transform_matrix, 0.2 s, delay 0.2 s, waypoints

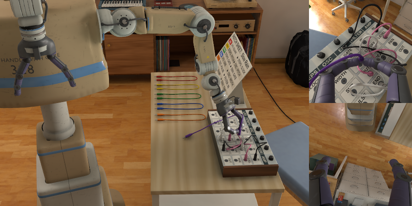R 284 11 1239, 0 0 -100, 0 100 0, 126, tips 0 -74 146, 0 74 147. L 194 707 836, 58 34 -74, 51 -86 0, 4, tips 0 12 131, 0 -9 132. Base. Camera 1145 78 1732, -79 22 -57, 28 96 -2
right matrix: -1.000 0.000 -0.002 0.284 0.000 1.000 -0.002 0.011 0.002 -0.002 -1.000 1.239; gripper: 0.126; thumb: 0.000 -0.074 0.146; index: 0.000 0.074 0.147
left matrix: 0.636 0.509 0.580 0.194 0.375 -0.861 0.344 0.707 0.675 -0.001 -0.738 0.836; gripper: 0.004; thumb: 0.000 0.012 0.131; index: 0.000 -0.009 0.132
base: 0.000 0.000 0.000

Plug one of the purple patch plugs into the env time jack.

right matrix: -1.000 0.000 -0.002 0.284 0.000 1.000 -0.002 0.012 0.002 -0.002 -1.000 1.239
left matrix: 0.636 0.509 0.580 0.192 0.375 -0.861 0.344 0.707 0.674 -0.002 -0.738 0.818; gripper: 0.000; thumb: 0.000 0.001 0.124; index: 0.000 0.008 0.120
base: 0.000 0.000 -0.001
